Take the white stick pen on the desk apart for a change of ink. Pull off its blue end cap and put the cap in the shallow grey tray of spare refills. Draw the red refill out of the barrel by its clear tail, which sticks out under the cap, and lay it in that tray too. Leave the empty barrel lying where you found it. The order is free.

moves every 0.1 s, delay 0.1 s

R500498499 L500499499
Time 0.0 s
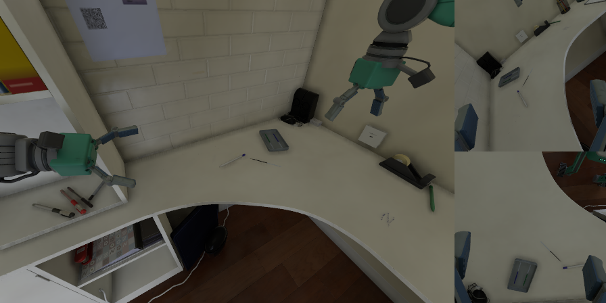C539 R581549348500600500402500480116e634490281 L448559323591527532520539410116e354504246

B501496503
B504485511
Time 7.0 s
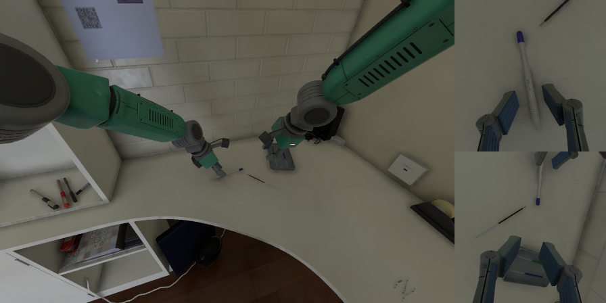C539 R533583355475589537478457587026e584469293 L493615363543589518539500408032e434514295

L499509498
L499505499
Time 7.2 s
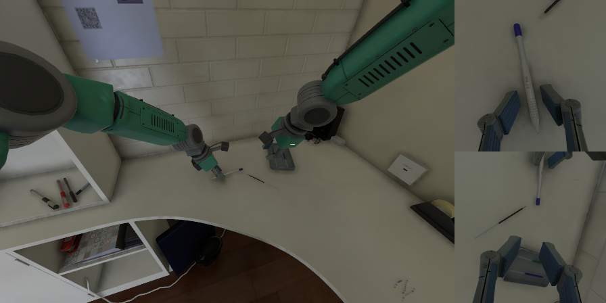C539 R533583355475589537478457587026e584469293 L493618363542589517539500408028e435517296

hold
hold
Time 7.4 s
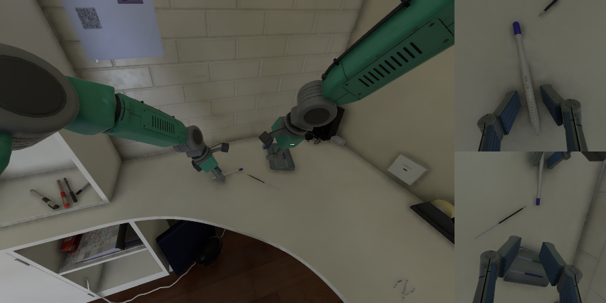C539 R533583355475589537478457587026e583469294 L493618363542589518539500408028e435517296

L499501499500500501490
L499501499500500501490
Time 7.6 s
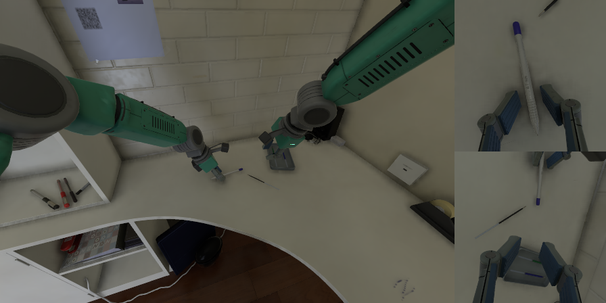C539 R533583355475589537477457587026e584469294 L493618363542589518539500408028e435517296

L499501499500500500490
hold
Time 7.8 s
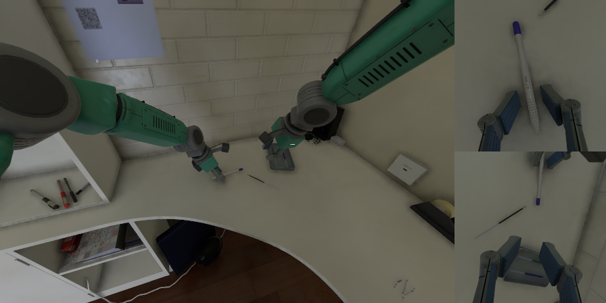C539 R533583355475589537478457587026e583469294 L493618363542589518539500408019e435517296

L499501499500500500481
hold
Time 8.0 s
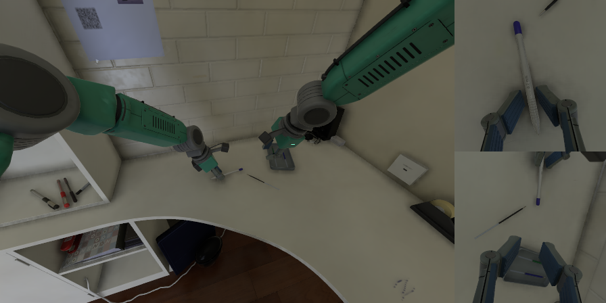C539 R533583355475589537478457587026e584469294 L493618363542589518539500408014e435517296

hold
hold
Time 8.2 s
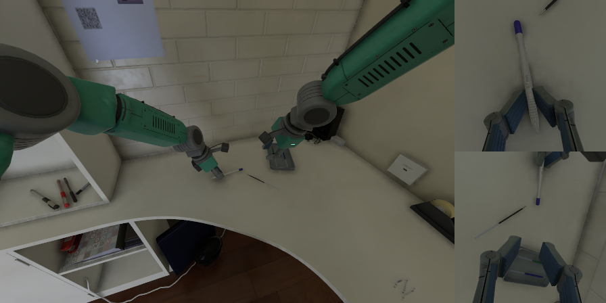C539 R533583355475589537478457587026e584469294 L493618363542589518539500408010e435517296

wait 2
L500496498
L500492498
L500484499501501499500
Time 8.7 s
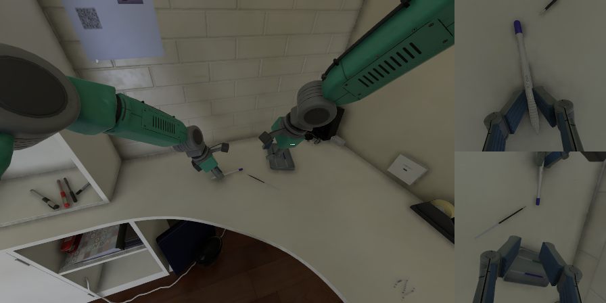C539 R533583355475589537478457587026e584469294 L493618363541589518539500408010e435516296

L500479498501502498500
L501480497501504495500
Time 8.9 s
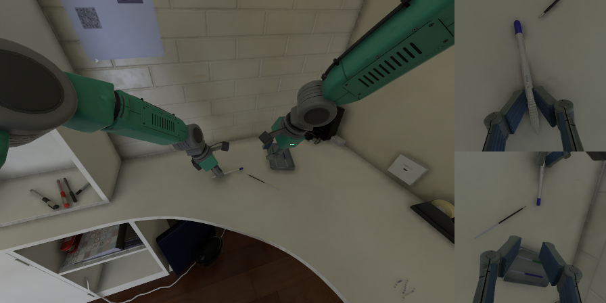C539 R533583355475589537478457587026e584469293 L493616363542589518539500408010e435515295

L503486496501507492500
R498500499 L503490495502510489500
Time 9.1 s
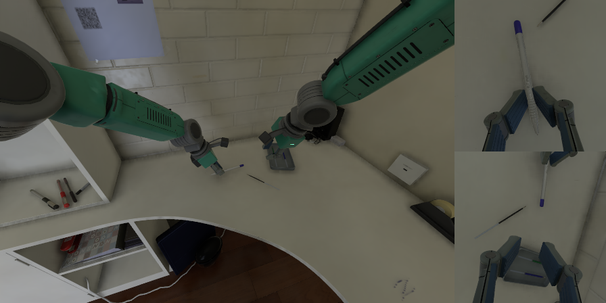C539 R533583355475589537478457587026e583469294 L493611363546587517535500406010e430514295

R496502500 L504491494503512488500
R490507502e481504508 L504491493504512487500e465527503
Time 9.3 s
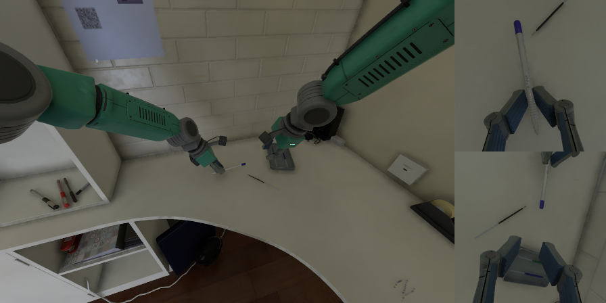C539 R533583355475589537478457587026e582469294 L494609362554583514528499404010e423517296

R484512503e467505510 L504491493503512487500
R479516505e458508511 L501492495503510488500
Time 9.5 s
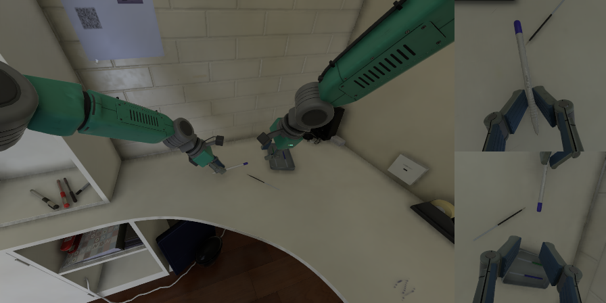C539 R530585356475589537478457587026e575470295 L495608360562577511519499402010e416522296

R478516505e460511511 L501493497502508491500
R483513504e471511510 L502496497501505495500
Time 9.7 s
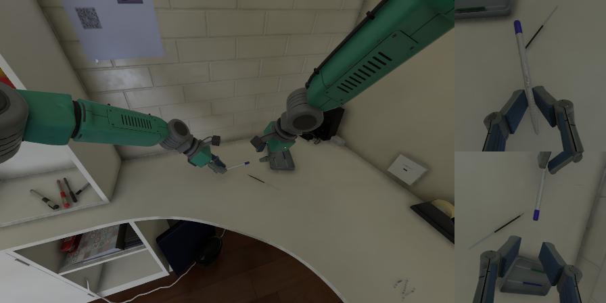C539 R527588356475589537477457588026e571470296 L496607360568573509514499401010e414524296

R490508502e484508508 L502497497501502498500
R496502500e494505505 L501498498501501499500
